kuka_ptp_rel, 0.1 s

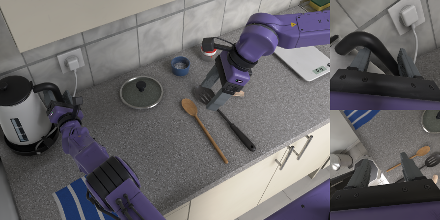R joints 138 35 62 108 112 66 -23, 474 -26 320, 18 40 -90, 91 -42 0, 66. L joints 93 11 9 43 -33 45 133, 843 300 144, 100 -6 -2, -6 -75 -66, 59. Torso joints 842. Camera 31 367 992, 53 -31 -79, -50 -87 0

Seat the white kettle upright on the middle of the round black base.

L: PTP_REL {A1 -0.15, A2 -0.12, A3 0.09, A4 -0.25, A5 0.55, A6 -0.09, A7 -0.38}
L: GRIP(53.5)
